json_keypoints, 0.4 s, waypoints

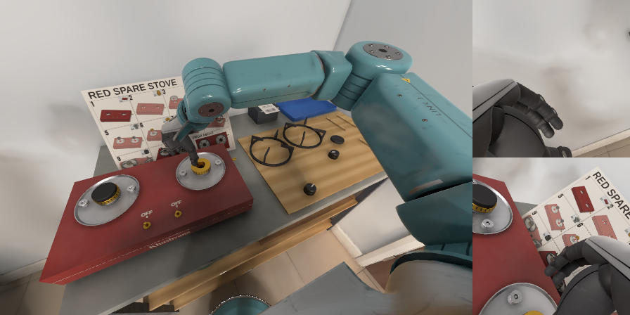R 509 -18 977, 0 0 -100, 86 51 0, 61, tips 15 8 124, 24 85 125, 7 85 126. L 544 522 1007, 0 0 -100, -95 -31 0, 22, tips 15 -28 124, 23 -65 125, 7 -65 125. Base. Head -23 46. Camera 179 -31 1276, 64 -27 -72, -39 -92 0
{"right": {"points": [508.5, -18.2, 1096.7, 474.0, -38.5, 976.5, 544.0, 2.6, 976.9], "thumb": [15.0, 8.4, 124.4], "index": [23.9, 84.9, 125.3], "middle": [6.8, 84.6, 125.6]}, "left": {"points": [543.3, 522.4, 1127.0, 523.7, 515.6, 1007.0, 563.9, 528.4, 1007.1], "thumb": [15.3, -28.3, 124.3], "index": [23.4, -65.5, 125.1], "middle": [6.5, -65.4, 125.3]}, "base": [0.0, 0.0, 0.000], "head": [-0.398, 0.799]}

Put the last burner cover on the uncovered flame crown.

{"right": {"points": [506.9, -171.7, 1092.9, 468.7, -185.9, 973.0, 544.4, -158.7, 972.7], "thumb": [15.1, 8.4, 124.4], "index": [23.9, 85.1, 125.3], "middle": [6.7, 84.7, 125.6]}, "left": {"points": [543.4, 522.2, 1126.8, 523.9, 515.6, 1006.7, 563.7, 528.3, 1006.8], "thumb": [15.1, -28.1, 124.3], "index": [23.4, -65.6, 125.0], "middle": [6.7, -64.9, 125.3]}, "base": [0.0, -0.1, 0.000], "head": [-0.396, 0.800]}
